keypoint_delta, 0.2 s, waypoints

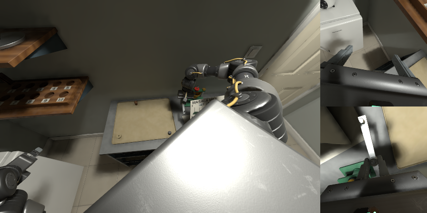R 186 675 532, 0 100 0, -100 0 4, 23. L -547 474 67, -61 69 38, 54 0 84, 110. Base. Head -41 54. Camera 812, 0 81 59, 100 0 0

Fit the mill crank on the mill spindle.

R506450508489501506511501495 L500500500 B500500500
